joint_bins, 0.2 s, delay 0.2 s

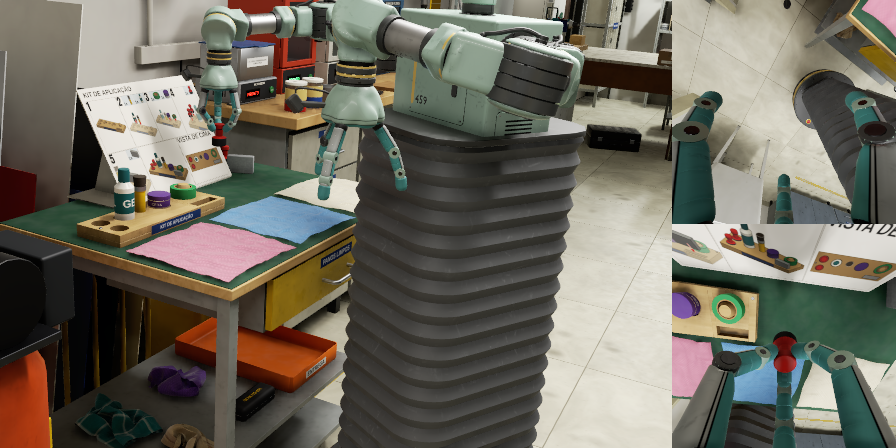R joints 76 103 -81 102 -120 104 -40, 265 -615 987, -1 0 -100, -99 -12 1, 20, tips 0 -16 146, 16 9 146, -17 10 147. L joints 95 42 -82 120 -122 121 -53, 417 176 1065, 0 0 -100, 0 -100 0, 142, tips 0 82 147, 71 -41 147, -71 -41 147. Torso joints 404. Base. Camera 1109 1166 1382, -54 -79 -31, -84 54 6

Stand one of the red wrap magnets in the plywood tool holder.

127 110 137 128 119 141 132 10 128 128 128 128 128 128 128 128 128 128 128 128 128 128 128 128 255 128 128 128 128 128 128 128 128 128 128 128 128 128
